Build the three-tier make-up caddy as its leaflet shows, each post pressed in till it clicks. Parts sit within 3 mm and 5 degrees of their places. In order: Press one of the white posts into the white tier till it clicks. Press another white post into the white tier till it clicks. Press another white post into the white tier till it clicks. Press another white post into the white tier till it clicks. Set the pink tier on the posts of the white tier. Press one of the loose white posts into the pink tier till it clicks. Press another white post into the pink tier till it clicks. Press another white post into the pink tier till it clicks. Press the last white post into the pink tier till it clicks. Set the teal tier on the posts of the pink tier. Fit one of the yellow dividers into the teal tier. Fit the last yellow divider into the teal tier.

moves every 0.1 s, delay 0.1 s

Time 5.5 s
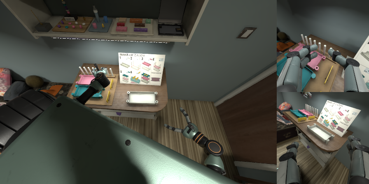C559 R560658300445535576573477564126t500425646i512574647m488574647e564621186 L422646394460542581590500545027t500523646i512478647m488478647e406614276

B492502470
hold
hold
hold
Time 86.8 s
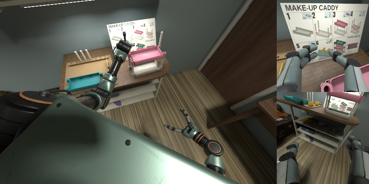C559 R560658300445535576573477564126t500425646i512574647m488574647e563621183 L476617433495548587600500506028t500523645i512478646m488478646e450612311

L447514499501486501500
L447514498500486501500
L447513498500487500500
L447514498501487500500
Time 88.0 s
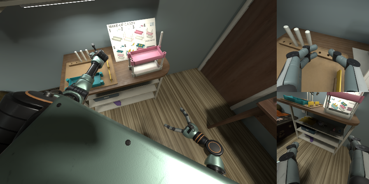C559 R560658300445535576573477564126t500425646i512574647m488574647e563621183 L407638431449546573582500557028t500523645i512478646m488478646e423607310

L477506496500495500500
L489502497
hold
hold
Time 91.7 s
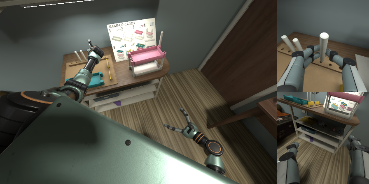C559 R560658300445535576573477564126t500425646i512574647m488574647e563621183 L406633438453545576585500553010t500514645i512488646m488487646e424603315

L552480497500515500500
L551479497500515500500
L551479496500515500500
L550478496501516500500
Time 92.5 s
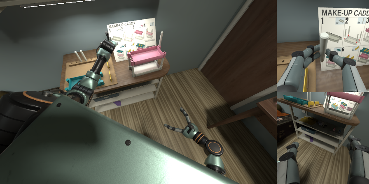C559 R560658300445535576573477564126t500425646i512574647m488574647e563621183 L450616437489545589599501512010t500514645i512488646m488487646e430608312

L550478492500517499500
L549479492500517500500
L550480491500517500500
L551481490500518500500
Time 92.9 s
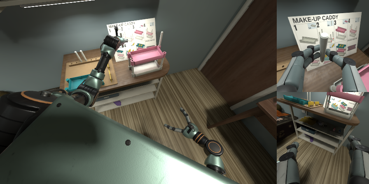C559 R560658300445535576573477564126t500425646i512574647m488574647e563621183 L471608434511545589599500488010t500514645i512488646m488487646e437609313

L550482490500518500500
L551484490500518500500
L552485489500518499500
L552488488500518499500
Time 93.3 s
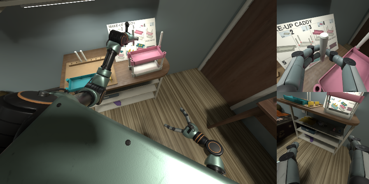C559 R560658300445535576573477564126t500425646i512574647m488574647e563621183 L494601430533545583593501463010t500514645i512488646m488487646e446608316

L552490488500518500500
L553493487500518500500
L553495487500518500500
L552498486500517500500
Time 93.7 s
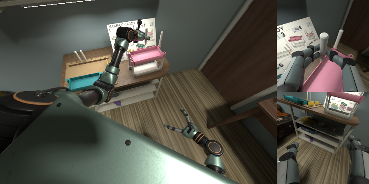C559 R560658300445535576574477564126t500425646i512574647m488574647e562621183 L516597426553545572580501441010t500514645i512488646m488487646e458606318

L552501485500517500500
L549504485500515500500
L546505486500514500500
L535504489500511500500
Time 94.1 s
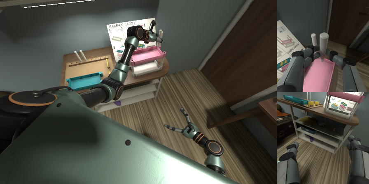C559 R560658300445535576574477564126t500425646i512574647m488574647e562621183 L539598420568546557564501423010t500514645i512488646m488487646e469602319

L522503492500507500500
L510501495
hold
hold
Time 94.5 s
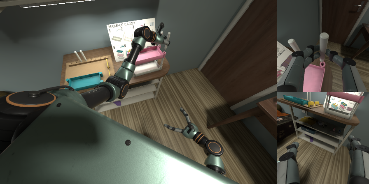C559 R560658300445535576574477564126t500425646i512574647m488574647e562621183 L550600416574546549555501416010t500514645i512488646m488487646e475599319

L499499499
hold
hold
L499499499
L498499499
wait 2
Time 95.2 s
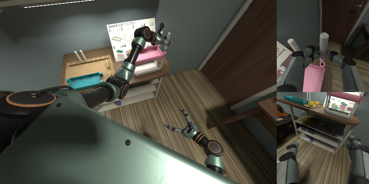C559 R560658300445535576573477564126t500425646i512574647m488574647e562621183 L549600416574546549555501417010t500514645i512488646m488487646e475600319

hold
L500505499499500500500
L500511498498500501500
L500512497498500501500
L500511498498500501500
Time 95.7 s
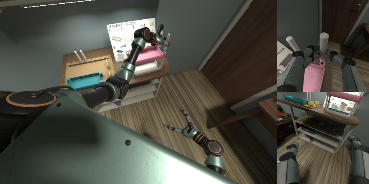C559 R560658300445535576573477564126t500425646i512574647m488574647e562621183 L550602416574547549555500417010t500514645i512488646m488487646e475600319

L500509499
L500508499
L499510499i500509497
L499511499
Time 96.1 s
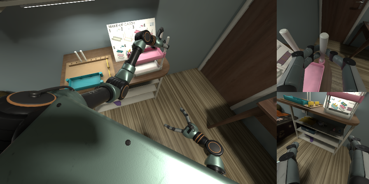C559 R560658300445535576573477564126t500425646i512574647m488574647e562621183 L550607416573548548555499416010t500514645i512488646m488487646e475600318

L499510499
L499510499
L499510499
hold
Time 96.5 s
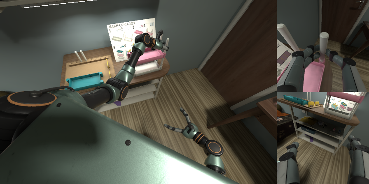C559 R560658300445535576573477564126t500425646i512574647m488574647e562621184 L550609416574547548555499417010t500514645i512488647m488487646e474601318

hold
L499503499t500494498i500504498m500505498
L499498499t500499500i500500501m500500501
L499497499t500502500i500498500m500499500
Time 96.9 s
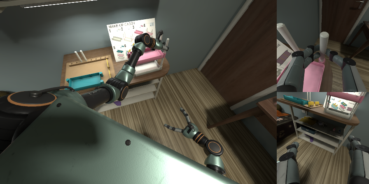C559 R560658300445535576573477564126t500425646i512574647m488574647e562621184 L550610416574548548555499417010t500514645i512488647m488486646e474601318

Lt500503500i500497500m500497500
Lt500504499i500496499m500496499
Lt500508500i500491500m500492500
Li500491500m500493500
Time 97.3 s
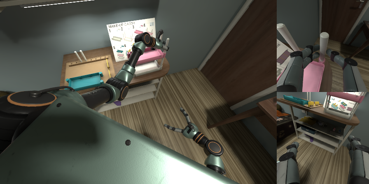C559 R560658300445535576573477564126t500425646i512574647m488574647e562621183 L550609416573548548555499417018t500518645i512484647m488483646e474601318

hold
hold
L494494496t500501500
L487488492m500499500
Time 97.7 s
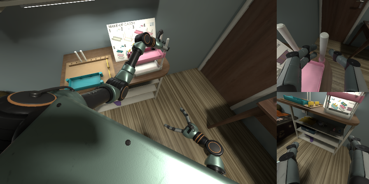C559 R560658300445535576573477564126t500425646i512574647m488574647e562621183 L550609416573548548555499417031t500524645i512476647m488477646e474601318

L478484489500499500500
L469484489500497500500i500501500
L458490496500492500500t500496499i500504499m500503500
L449499505500487500500t500498500i500502500m500502500
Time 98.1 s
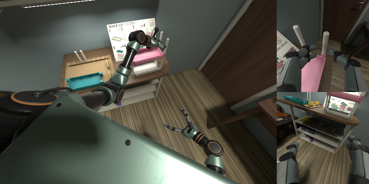C559 R560658300445535576573477564126t500425646i512574647m488574647e562621183 L539603412572548550558499419031t500525645i512477647m488476646e469605316

L446505510500484500500t500496499i500503499m500503499
L446507510501483500500t500501500i500499500m500500501
L446508510501482500500i500499500
L445510509501482500500m500499501
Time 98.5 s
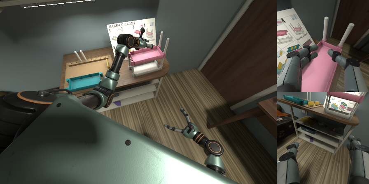C559 R560658300445535576573477564126t500425646i512574647m488574647e562621183 L516606416558548566575499434027t500522645i512479646m488478647e455611313

L446510508500482499500t500501501
L446511508500481500500
L446511508500481500500
L447511507501482500500
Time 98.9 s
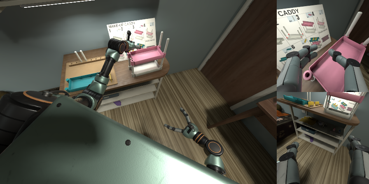C559 R560658300445535576573477564126t500425646i512574647m488574647e563621183 L493610420539548579590499456029t500524646i512478646m488478647e441613309

L446512506501481500500
L446512505501481500500
L446513505500481501500
L447514505500482501500
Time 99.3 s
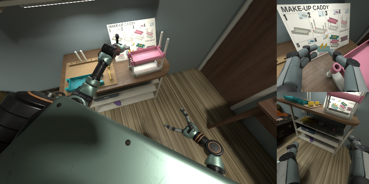C559 R560658300445535576573477564126t500425646i512574647m488574647e563621184 L470616423517547587598499482029t500524646i512478646m488478647e428613305

L447515504500482500500
L447514503501482500500
L447514503501482501500
L446516503500482501500
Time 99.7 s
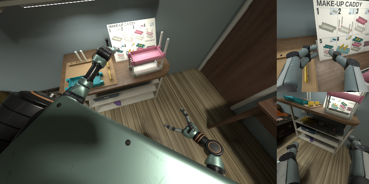C559 R560658300445535576573477564126t500425646i512574647m488574647e563621184 L447622425494547588600499508029t500524646i512478646m488478647e419610303

L448516502500482500500
L447517502500482500500
L447518501501483501500
L448517501501484501500
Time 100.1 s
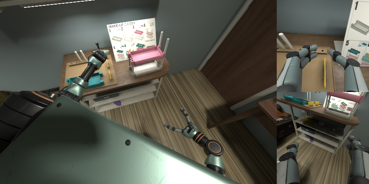C559 R560658300445535576573477564126t500425646i512574647m488574647e563621184 L424630427472547584595499532029t500524646i512478646m488478647e414608302

L448518500500484500500
L448517500500485500500
L449516500500485501500
L454515499500487501500
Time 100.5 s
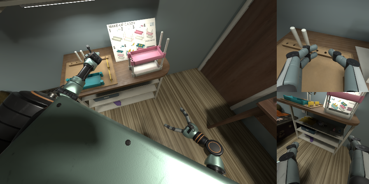C559 R560658300445535576573477564126t500425646i512574647m488574647e563621184 L401638427454546575585500552029t500524646i512478646m488478647e412605304

L464512498500490500500
L477506498501494500500
L488502498
L496499498500499501500
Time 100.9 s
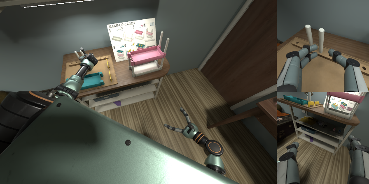C559 R560658300445535576573477564126t500425646i512574647m488574647e563621183 L387643426444546569578499563029t500524646i512478646m488478647e413604307

hold
L501498499
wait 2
L501498499
L502498499
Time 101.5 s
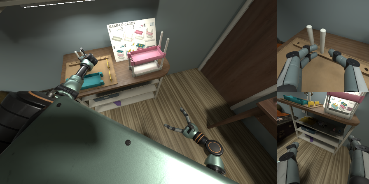C559 R560658300445535576573477564126t500425646i512574647m488574647e563621183 L387643426444546569578500563029t500524646i512478646m488478647e413603307

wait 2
L500498499
hold
L497499501
L493502506501499500500
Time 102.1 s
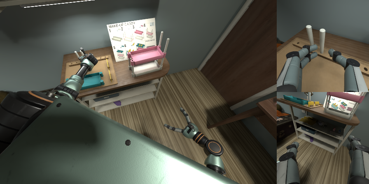C559 R560658300445535576573477564126t500425646i512574647m488574647e563621184 L387643426444546569578500563029t500524646i512478646m488478647e413604308

L489504510
L487507513
L487508514t500494499i500504500m500506499
L490507512
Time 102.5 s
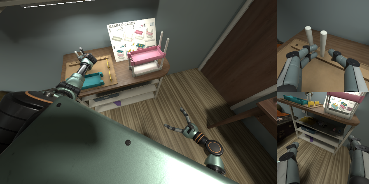C559 R560658300445535576573477564126t500425646i512574647m488574647e563621184 L382645431443545569577500564029t500524646i512478646m488478647e417602312

L494504507t500495500i500505500m500506500
L497501502t500496500i500504500m500505500
Lt500496500i500504500m500505500
Lt500495500i500504500m500505500
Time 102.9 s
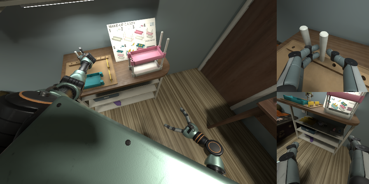C559 R560658300445535576573477564126t500425646i512574647m488574647e563621183 L379648434443545569577500564017t500517645i512483646m488484647e421599318

Lt500498500i500505500m500501500
L501498499t500501500i500505500
Lt500497499i500501500m500504499
Lt500491497i500503499m500507498
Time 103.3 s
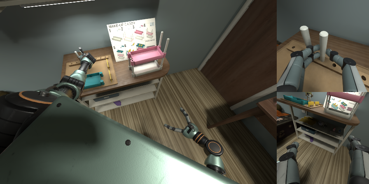C559 R560658300445535576573477564126t500425646i512574647m488574647e563621183 L379647434443545569577500564013t500516646i512487647m488486647e421599318

Lt500486495i500506497m500510497
L501494499i500508496m500510496
L501487499t500487495i500509496m500511496
L502480499t500488495m500512496
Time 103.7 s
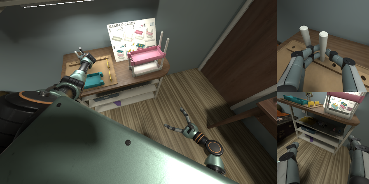C559 R560658300445535576573477564126t500425646i512574647m488574647e563621183 L380647434443545569577500564010t500514645i512487646m488487647e421599318

L506475499i500508497
L518475498500503500500m500511496
L535478497500506500500
L547481495500509500500
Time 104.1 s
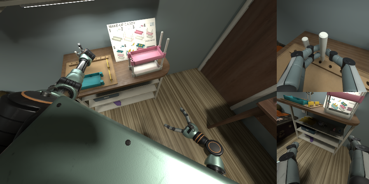C559 R560658300445535576573477564126t500425646i512574647m488574647e563621183 L383638435444545570578500563010t500514646i512487646m488487647e417599315

L553482494500510500500
L553482492500511500500
L552482491500511499500
L551480490500512500500
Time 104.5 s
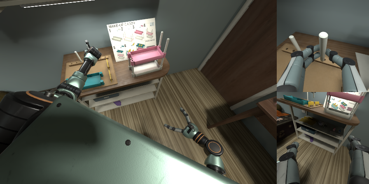C559 R560658300445535576573477564126t500425646i512574647m488574647e563621183 L404631433455546576586500551010t500514646i512487646m488487647e416604310

L552479489500513500500
L552478487501513500500
L550478486501513500500
L549478486500513500500
